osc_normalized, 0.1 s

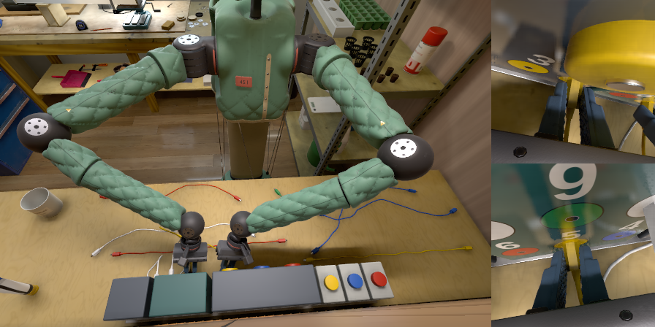R 788 -269 1022, 58 -11 -81, 3 -99 16, 15. L 787 -143 1022, 57 -33 -75, 1 -91 41, 15. Base. Camera 928 -90 1909, -57 4 -82, 5 100 2

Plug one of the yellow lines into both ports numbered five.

[-0.002, 0.000, 0.002, 0.000, 0.000, 0.000, 1.00, -0.004, 0.002, 0.002, 0.000, 0.000, 0.000, 1.00, 0.000, 0.000, 0.000]
